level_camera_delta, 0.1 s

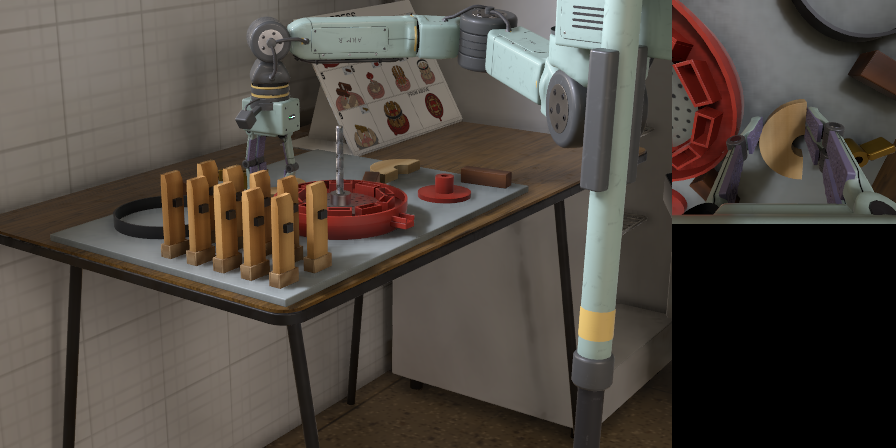R -112 511 1837, 0 100 0, -85 0 53, 54. Camera 554, 0 30 95, 100 1 0

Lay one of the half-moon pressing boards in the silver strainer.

R502468497500500500492
